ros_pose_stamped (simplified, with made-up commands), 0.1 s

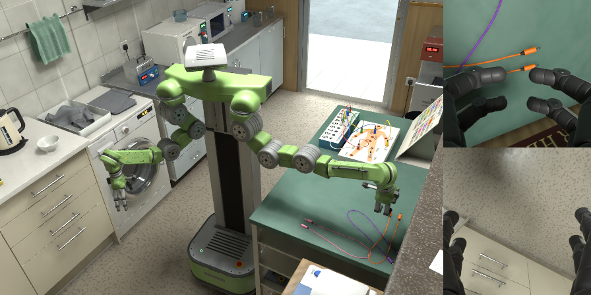R 396 -341 818, -2 3 -100, 87 48 0, 126, tips 18 -74 147, 18 74 147, -18 74 147, -18 -74 147. L 81 823 917, -37 12 -92, -91 14 38, 22, tips 18 19 131, 18 -19 131, -18 -18 130, -18 19 130. Base. Camera 1405 878 2111, -70 -43 -57, -47 88 -9
right_pose: {position: {x: 0.3962, y: -0.3414, z: 0.8178}, orientation: {x: -0.508, y: -0.861, z: -0.009, w: 0.016}}
right_gripper: {position: 0.1261}
right_thumb: {thumb_x: 0.0184, thumb_y: -0.0739, thumb_z: 0.1467}
right_index: {index_x: 0.0184, index_y: 0.0737, index_z: 0.1467}
right_middle: {middle_x: -0.0184, middle_y: 0.0737, middle_z: 0.1467}
right_ring: {ring_x: -0.0184, ring_y: -0.0737, ring_z: 0.1467}
left_pose: {position: {x: 0.0808, y: 0.8231, z: 0.9174}, orientation: {x: 0.633, y: -0.749, z: -0.168, w: 0.102}}
left_gripper: {position: 0.0219}
left_thumb: {thumb_x: 0.0183, thumb_y: 0.0189, thumb_z: 0.1306}
left_index: {index_x: 0.0184, index_y: -0.0189, index_z: 0.1305}
left_middle: {middle_x: -0.0184, middle_y: -0.0185, middle_z: 0.1304}
left_ring: {ring_x: -0.0184, ring_y: 0.0191, ring_z: 0.1302}
base: {forward: 0.0000, left: 0.0000, turn_left: 0.000}

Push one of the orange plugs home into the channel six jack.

right_pose: {position: {x: 0.3964, y: -0.3413, z: 0.8178}, orientation: {x: -0.508, y: -0.861, z: -0.009, w: 0.016}}
right_thumb: {thumb_x: 0.0184, thumb_y: -0.0738, thumb_z: 0.1467}
right_index: {index_x: 0.0184, index_y: 0.0736, index_z: 0.1467}
right_middle: {middle_x: -0.0184, middle_y: 0.0736, middle_z: 0.1467}
right_ring: {ring_x: -0.0184, ring_y: -0.0736, ring_z: 0.1467}
left_pose: {position: {x: 0.0724, y: 0.8276, z: 0.9103}, orientation: {x: 0.691, y: -0.694, z: -0.183, w: 0.089}}
left_gripper: {position: 0.0218}
left_thumb: {thumb_x: 0.0183, thumb_y: 0.0188, thumb_z: 0.1306}
left_index: {index_x: 0.0184, index_y: -0.0192, index_z: 0.1307}
left_middle: {middle_x: -0.0184, middle_y: -0.0181, middle_z: 0.1303}
left_ring: {ring_x: -0.0184, ring_y: 0.0194, ring_z: 0.1304}
